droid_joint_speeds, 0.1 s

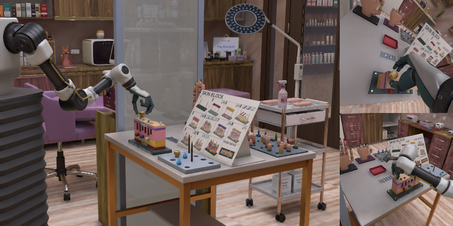R joints 29 10 79 -20 -85 50, 552 -386 159, -1 0 -100, 57 -82 -1, 34, tips 15 22 125, 24 71 125, 7 71 125, -10 41 63, -21 39 58. Torso joints 438. Base. Camera -1438 -1453 588, 89 41 -19, 42 -91 0

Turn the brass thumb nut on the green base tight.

[-0.26, 0.55, 0.43, 1.61, 0.41, -1.78, 0.64, 0.000, 0.000, 0.000, 0.000, 0.000, 0.000, 0.000, 0.000, 0.000, 0.000, 0.000, 0.000, -0.005, 0.000, 0.015, 0.000, 0.000, 0.000, 0.00]
